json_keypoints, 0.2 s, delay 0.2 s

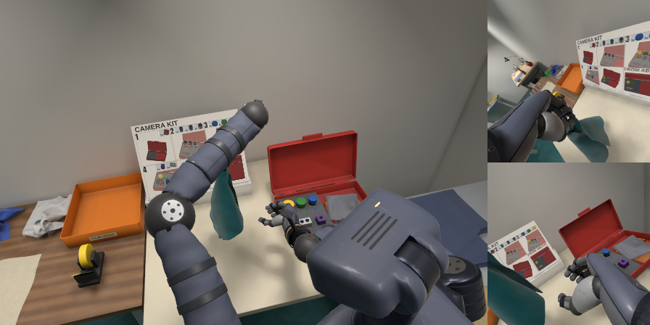R 511 -23 212, 72 51 -47, 58 -82 0, 34, tips 15 23 124, 21 71 125, 4 72 125, -13 72 122, -27 74 109. L 602 74 383, 2 3 -100, -66 -75 -3, 0, tips 16 -47 121, 22 -58 126, 3 -55 124, -13 -52 122, -28 -53 109. Base. Camera -77 249 977, 72 -26 -64, -39 -92 -7
{"right": {"points": [424.9, -83.7, 268.3, 496.0, -0.7, 212.1, 526.8, -44.4, 211.9], "thumb": [15.1, 22.8, 124.0], "index": [21.1, 71.1, 125.2], "middle": [4.1, 71.5, 125.1], "ring": [-12.8, 71.9, 121.6], "little": [-27.2, 74.0, 108.8]}, "left": {"points": [600.1, 70.3, 502.7, 595.3, 66.4, 382.4, 608.5, 81.4, 383.1], "thumb": [15.5, -46.8, 121.5], "index": [21.7, -58.1, 125.5], "middle": [3.4, -55.4, 124.5], "ring": [-12.5, -51.6, 121.6], "little": [-27.9, -53.4, 109.0]}, "base": [0.0, 0.0, 0.000]}

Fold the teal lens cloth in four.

{"right": {"points": [456.7, -78.4, 264.0, 521.7, 8.7, 207.7, 552.9, -28.1, 207.6], "thumb": [15.2, 24.8, 124.0], "index": [21.1, 69.6, 125.1], "middle": [4.1, 70.5, 125.1], "ring": [-12.8, 71.0, 121.6], "little": [-27.1, 73.9, 108.8]}, "left": {"points": [600.2, 70.2, 502.6, 595.5, 66.4, 382.4, 608.6, 81.4, 383.1], "thumb": [19.1, -71.3, 107.3], "index": [19.6, -39.5, 117.9], "middle": [4.7, -48.1, 121.0], "ring": [-12.5, -52.2, 121.6], "little": [-27.8, -53.3, 109.0]}, "base": [-0.1, 0.0, 0.000]}
